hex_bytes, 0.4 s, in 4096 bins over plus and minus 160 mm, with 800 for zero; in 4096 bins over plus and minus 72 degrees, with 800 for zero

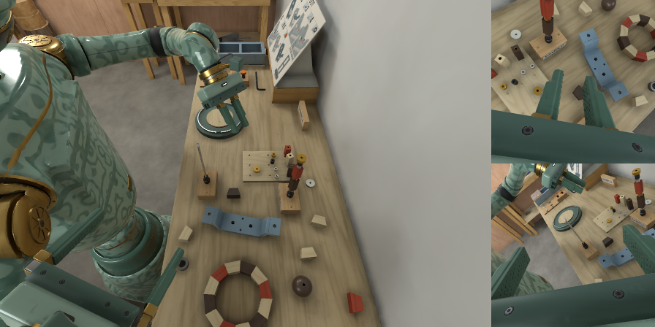R -147 313 103, 26 33 91, 89 28 -36, 110. L -16 435 440, 44 75 -50, -74 -1 -67, 24. Base. Camera 705, 0 81 59, 100 0 0

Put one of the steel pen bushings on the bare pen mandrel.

8008008008008008000007C8542B7A82D7FE7CEC7B800800800
